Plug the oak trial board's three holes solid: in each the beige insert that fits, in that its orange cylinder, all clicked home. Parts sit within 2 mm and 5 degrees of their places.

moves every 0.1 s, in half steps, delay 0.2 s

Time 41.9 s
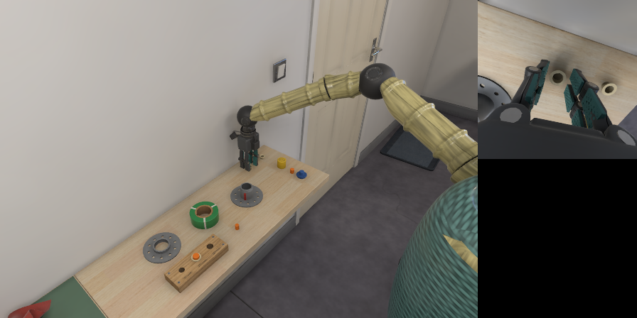C536 R500722541500600499568500574038e606617507

R500502500
R500500500
R500500500503500500462
hold
R499498498500500500500
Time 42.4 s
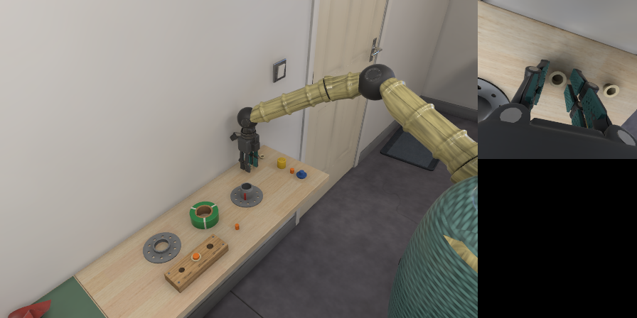C536 R500723541500600500568500574038e606617508

hold
R502500499
hold
hold
hold
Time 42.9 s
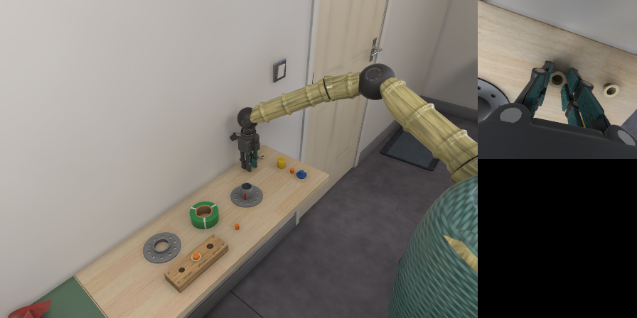C536 R500723541500600500568500574025e606617507

R499482498e507498502
R496464495
R493450478
R485442454
R474444432
R469454416e485460476
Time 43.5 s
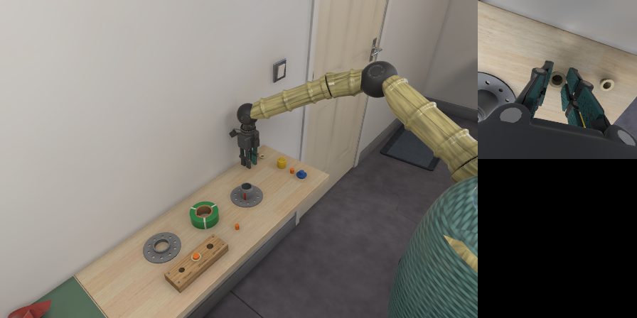C536 R500717539500600500568500574025e607614507

R467466407e482468476
R466472405
R465478404
R463480402
R466488403e470480470
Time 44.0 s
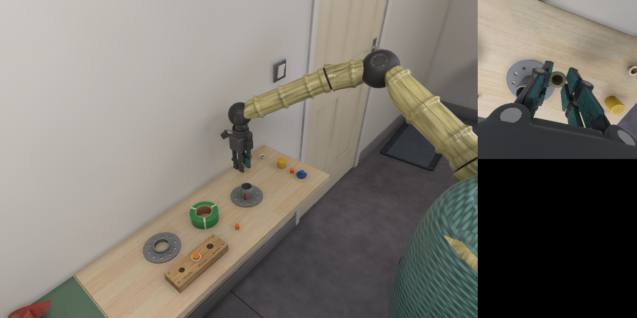C536 R492705516500600501568499574025e603602499

R466490403e468486471
R466492403e465484467
R463492402e462484463
R462496401e458488461
R465500401e459490459
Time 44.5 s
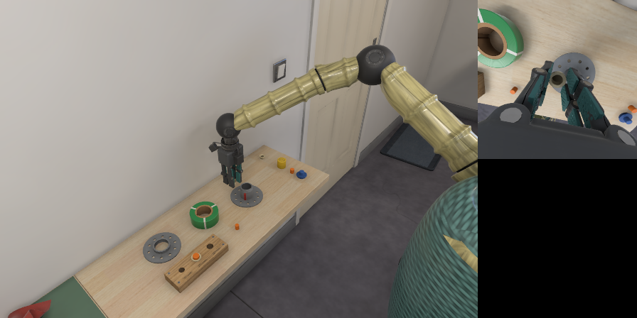C536 R483701489500600501568499574025e594596490

R466502403e459492459
R465502401
R465506401
R465510404e455502454
R465514408e456510458
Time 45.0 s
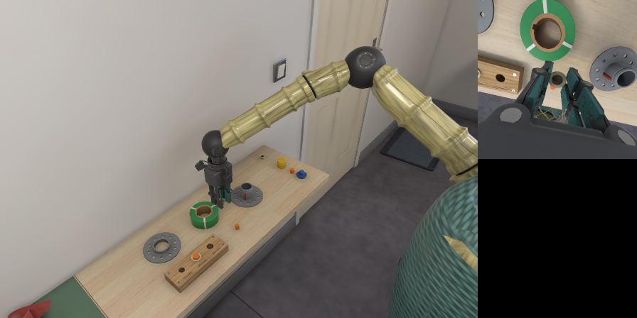C536 R474701462500600501568499574025e582593478

R469518413
R474522427
R480524445
R489524466
R495522484
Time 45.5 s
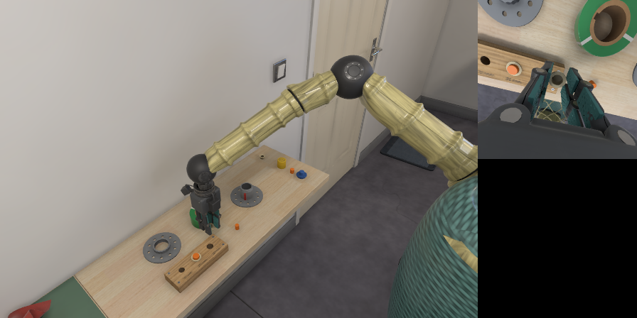C536 R465706437500600501568499574025e570594465

R498512494
hold
hold
hold
R504504495
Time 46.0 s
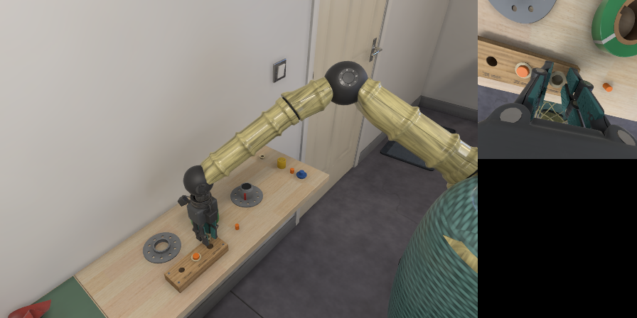C536 R464710432500600500568500574025e566596462

R507508490
R509510488e501504504
R507512490e499506506
R505514494e498504501
R504512495
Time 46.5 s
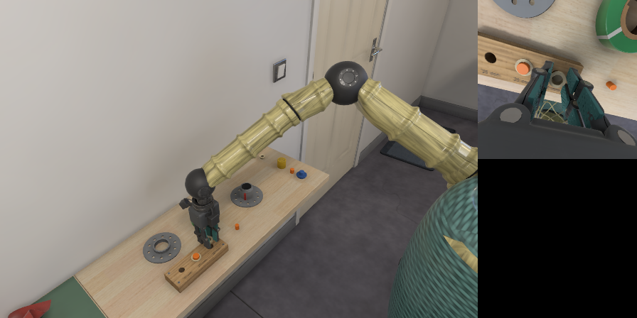C536 R465712430500600501568500574025e566596462

R502510496
R502508499
R500510500
R500510500
R500510500
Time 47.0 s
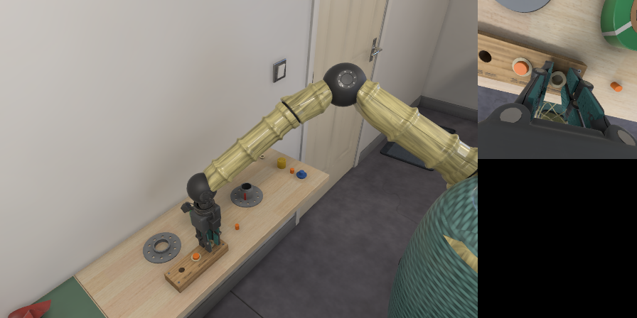C536 R466715430500600500568500574025e565597462

R500514500
hold
hold
hold
R500502500500500500510
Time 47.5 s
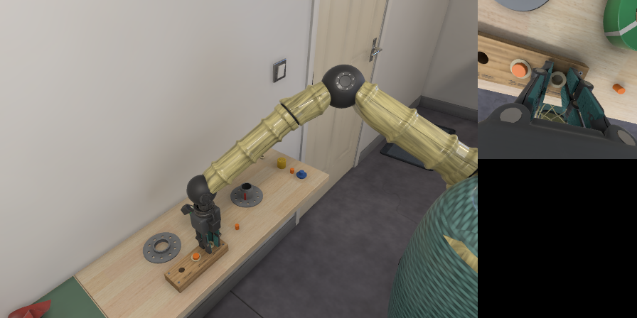C536 R466717429500600500568500574025e565598461

R500498500500500500507
R500496500
R502492499
R502488499
R500486500
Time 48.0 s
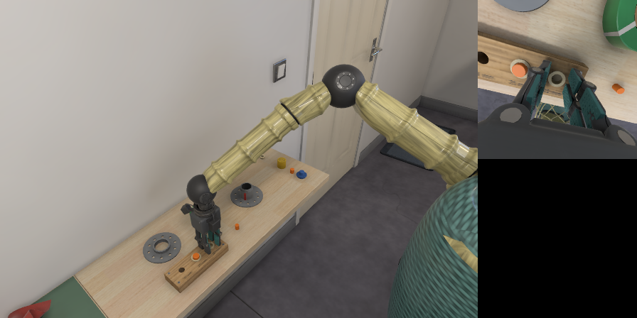C536 R466716430500600500568500574032e565598461

R500490500
hold
hold
R500500500500500500482
hold
hold
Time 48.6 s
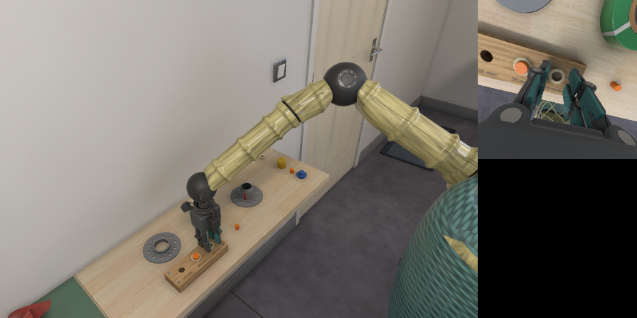C536 R466714430500600500568500574033e566597461

hold
R500504500
R500510500
R500516500
R500516500
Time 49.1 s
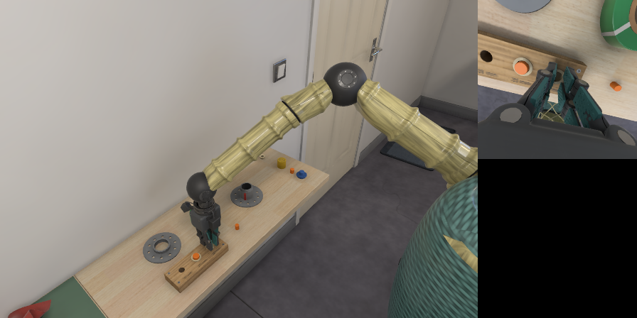C536 R466714430500600500568500574015e565597461

R500516500
R500520497
R500522497e496514505
hold
hold
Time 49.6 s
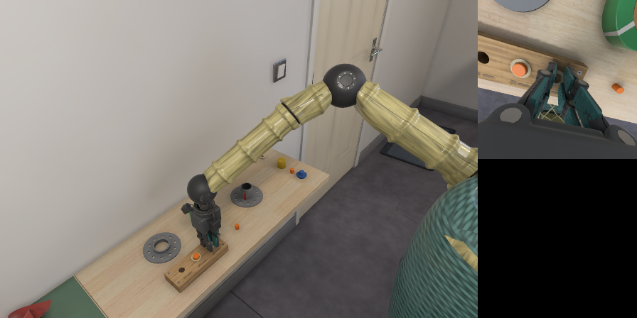C536 R466716430500600500568500574014e565598461

hold
R500504500499500498503
R504484502499500498504
R515458516
R532436536501500502503e545460526
